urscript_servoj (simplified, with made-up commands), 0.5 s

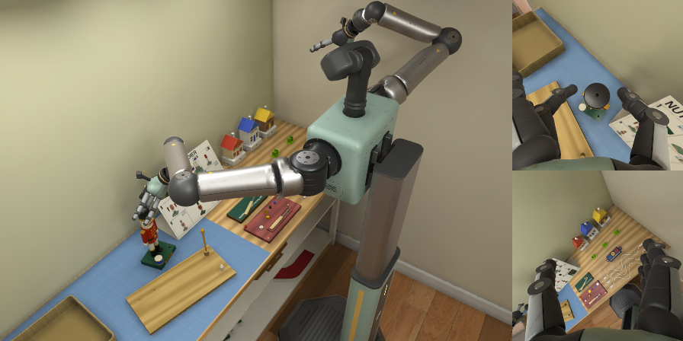R joints 49 124 -10 129 -72 20 -101, 401 -482 629, 63 -11 -77, -58 -73 -36, 126, tips 0 -75 145, 23 74 147, 0 74 147, -23 74 147. L joints 89 49 -99 92 -77 -46 -96, 669 424 312, 51 49 -71, 68 -73 -1, 61, tips 0 40 145, 23 -102 129, 0 -39 146, -23 -102 129. Torso joints 935. Base. Camera -367 1024 1366, 48 -60 -64, -80 -60 -4
right: servoj([0.8484, 2.1616, -0.1830, 2.2546, -1.2585, 0.3536, -1.7585])
right: rq_move(0)
right: set_thumb([0.000, -0.075, 0.145])
right: set_index([0.023, 0.074, 0.147])
right: set_middle([0.000, 0.074, 0.147])
right: set_ring([-0.023, 0.074, 0.147])
left: servoj([1.5610, 0.8637, -1.7281, 1.6073, -1.3367, -0.7950, -1.6768])
left: rq_move(131)
left: set_thumb([0.000, 0.040, 0.145])
left: set_index([0.023, -0.102, 0.129])
left: set_middle([0.000, -0.039, 0.146])
left: set_ring([-0.023, -0.102, 0.129])
set_torso([0.935])
set_base([0.000, 0.000, 0.0000])

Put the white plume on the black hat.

right: servoj([0.8514, 2.1622, -0.1838, 2.2561, -1.2590, 0.3546, -1.7582])
left: servoj([1.5590, 0.9151, -1.7100, 1.6882, -1.3263, -0.7581, -1.6819])
left: rq_move(160)
left: set_thumb([0.000, 0.032, 0.145])
left: set_middle([0.000, -0.031, 0.146])
